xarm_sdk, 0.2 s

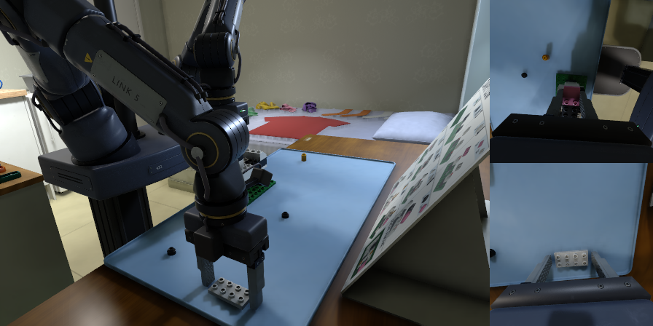R 561 -300 18, 0 0 -100, 100 -2 0, 78. L 386 -64 120, 0 0 -100, -100 0 0, 30. Base. Camera 801 -587 346, -53 77 -34, 83 55 -7
right.set_servo_cartesian([561.1, -299.7, 18.0, -180.0, -0.1, 88.6])
right.set_gripper_position(599)
left.set_servo_cartesian([386.2, -63.6, 119.6, -179.8, 0.0, -89.8])
left.set_gripper_position(236)
base.move(0.0, 0.0, 0.0)

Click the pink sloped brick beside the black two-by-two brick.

right.set_servo_cartesian([561.9, -299.5, 17.6, -179.9, -0.1, 88.6])
right.set_gripper_position(290)
left.set_servo_cartesian([385.8, -63.0, 118.8, -180.0, 0.0, -89.8])
left.set_gripper_position(352)
